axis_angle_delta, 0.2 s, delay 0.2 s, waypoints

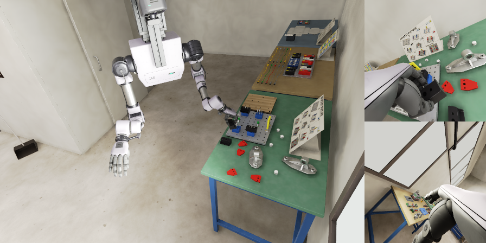R 535 -313 405, 51 -19 -84, 85 -7 53, 96, tips 15 -12 123, 26 105 124, 5 106 125, -16 106 122, -40 102 103. L 144 420 169, 0 0 -100, -19 -98 0, 26, tips 15 -25 124, 22 -66 126, 5 -66 125, -12 -43 55, -28 -40 51. Base. Camera 1275 -125 1152, -79 13 -60, 26 96 -13

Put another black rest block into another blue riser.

right position: 0.0 0.1 0.0; rotation: 0.40 0.91 -0.07 0.8
left position: -3.0 3.1 -0.3; rotation: 0.00 0.01 1.00 17.9; gripper: 1.1; thumb: 0.4 -3.2 -1.2; index: -0.1 1.8 -0.6; middle: 0.0 1.5 -0.6; ring: 0.0 0.1 0.0; little: 0.0 0.0 0.0
base: 0.0 0.0 0.0
